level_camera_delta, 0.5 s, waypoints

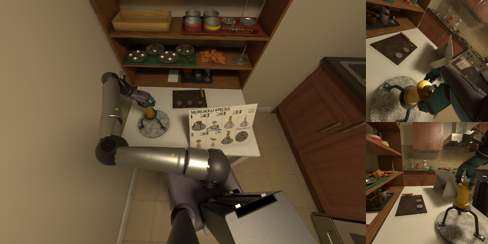R -226 599 489, 1 100 0, 100 -1 8, 52, tips 15 12 124, 25 79 125, 6 79 126, -10 43 56, -22 42 51. Base. Camera 835, 0 86 52, 100 0 0

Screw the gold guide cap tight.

R499500500500435501518t500492500i499510500m500510500r500499504l501498505 B500500500
